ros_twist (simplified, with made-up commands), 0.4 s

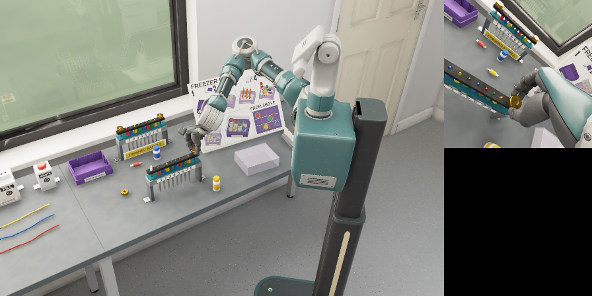R 470 -169 158, 0 -1 -100, 66 -75 0, 20, tips 15 27 124, 24 62 126, 6 63 125, -10 42 56, -22 42 51. Base. Camera 157 1113 1163, 13 -79 -61, -99 -16 1

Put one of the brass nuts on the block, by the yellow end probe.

twist: {linear: {x: -0.001, y: 0.000, z: -0.001}, angular: {x: 0.00, y: 0.00, z: 0.00}}
gripper: {position: 0.026}
thumb: {thumb_x: -0.004, thumb_y: -0.037, thumb_z: 0.008}
index: {index_x: 0.003, index_y: 0.023, index_z: 0.004}
middle: {middle_x: 0.000, middle_y: 0.024, middle_z: 0.007}
ring: {ring_x: 0.000, ring_y: 0.000, ring_z: 0.000}
little: {little_x: 0.000, little_y: 0.000, little_z: 0.000}
cmd_vel: {linear: {x: 0.000, y: 0.000}, angular: {z: 0.000}}
